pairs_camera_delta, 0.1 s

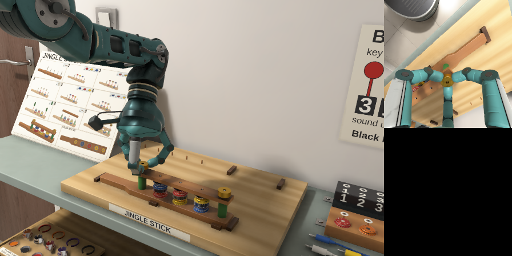R -108 89 726, -4 91 41, 14 -40 91, 20, tips 0 -19 136, 15 8 135, -16 9 136. Base. Camera 414, 5 -94 -33

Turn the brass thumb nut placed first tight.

position x=+1 y=+0 z=-1 rotation rx=-1.4 ry=+26.4 rz=+9.1 grip=-15 thumb thumb_x=+0 thumb_y=+8 thumb_z=-5 index index_x=-10 index_y=-5 index_z=-7 middle middle_x=+13 middle_y=-7 middle_z=-8 | base forward=+0 left=+0 turn_left=+0.0
